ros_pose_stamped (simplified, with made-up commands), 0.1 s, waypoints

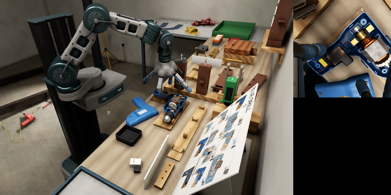R 408 206 103, -2 12 -99, 17 -98 -12, 85, tips 0 -51 157, 124 0 138, 0 52 157, -124 0 138. Base. Camera 884 -537 624, -53 65 -55, 79 62 -3
pose: {position: {x: 0.4082, y: 0.2061, z: 0.1030}, orientation: {x: -0.995, y: -0.084, z: 0.005, w: 0.060}}
gripper: {position: 0.0845}
thumb: {thumb_x: 0.0000, thumb_y: -0.0514, thumb_z: 0.1575}
index: {index_x: 0.1237, index_y: 0.0000, index_z: 0.1384}
middle: {middle_x: 0.0000, middle_y: 0.0522, middle_z: 0.1573}
ring: {ring_x: -0.1241, ring_y: 0.0000, ring_z: 0.1381}
base: {forward: 0.0000, left: 0.0000, turn_left: 0.000}

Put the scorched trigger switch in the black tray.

pose: {position: {x: 0.4105, y: 0.2130, z: 0.1030}, orientation: {x: -0.996, y: -0.067, z: 0.003, w: 0.066}}
gripper: {position: 0.0851}
thumb: {thumb_x: 0.0000, thumb_y: -0.0522, thumb_z: 0.1575}
index: {index_x: 0.1238, index_y: 0.0000, index_z: 0.1389}
middle: {middle_x: 0.0000, middle_y: 0.0528, middle_z: 0.1568}
ring: {ring_x: -0.1243, ring_y: 0.0000, ring_z: 0.1385}
